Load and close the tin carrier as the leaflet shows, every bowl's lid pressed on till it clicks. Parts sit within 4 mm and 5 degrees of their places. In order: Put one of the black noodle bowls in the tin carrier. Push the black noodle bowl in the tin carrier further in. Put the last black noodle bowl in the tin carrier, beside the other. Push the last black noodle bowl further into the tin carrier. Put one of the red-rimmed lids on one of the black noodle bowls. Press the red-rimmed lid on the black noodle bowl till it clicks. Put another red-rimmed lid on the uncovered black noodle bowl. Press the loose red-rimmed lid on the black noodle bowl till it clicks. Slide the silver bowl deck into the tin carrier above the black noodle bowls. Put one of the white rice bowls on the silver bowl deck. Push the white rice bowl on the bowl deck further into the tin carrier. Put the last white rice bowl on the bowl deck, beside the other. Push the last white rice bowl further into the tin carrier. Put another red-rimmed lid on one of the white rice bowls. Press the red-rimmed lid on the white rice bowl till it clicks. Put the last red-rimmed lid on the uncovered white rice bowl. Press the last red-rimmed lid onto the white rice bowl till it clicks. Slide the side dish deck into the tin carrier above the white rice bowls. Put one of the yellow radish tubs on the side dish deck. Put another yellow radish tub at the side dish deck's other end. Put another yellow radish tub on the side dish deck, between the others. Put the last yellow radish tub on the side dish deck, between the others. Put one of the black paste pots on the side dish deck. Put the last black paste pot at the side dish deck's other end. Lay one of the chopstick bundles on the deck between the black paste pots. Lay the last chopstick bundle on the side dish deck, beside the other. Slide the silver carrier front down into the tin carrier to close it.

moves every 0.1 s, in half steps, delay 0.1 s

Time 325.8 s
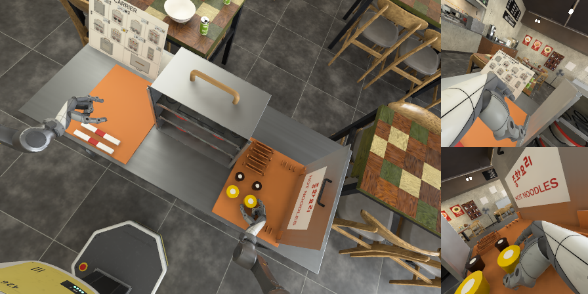C569 R578758276479546587596492527044t512510634i516592635m507547580r489543571e566664189 L419698353584546528532500405039t512488634i516410636m507453580r489457571e317626315

Rt500499500i500499500
Rt500503500i500496500
Rt501506500i500492500
Rt501509500i500490500
Rt501509500i500489500
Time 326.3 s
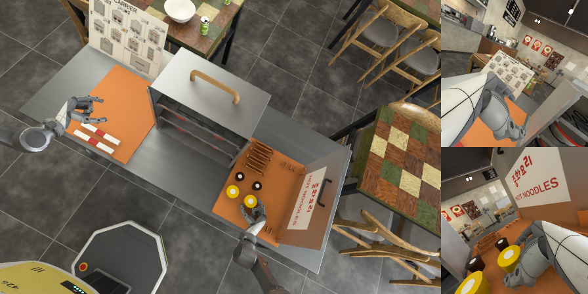C569 R578758276479546587596492527039t512512634i516588636m507547580r489543571e566664189 L419698353584546528532500405039t512488634i516410636m507453580r489457571e317626314

Rt500503500i500502500
Rt500504499i501493499m500500499r500500499
Rt500512498i502485497m500500497r500500497
Rt501518497i503477495m500500496
